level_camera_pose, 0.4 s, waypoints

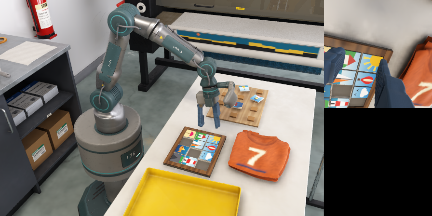R 191 844 1059, 16 96 -25, 90 -24 -36, 55. Base. Camera 915, -2 58 82, 100 4 0
R548711515516596475590476464055 B500500500

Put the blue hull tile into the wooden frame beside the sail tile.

R573709546526596497589475463055
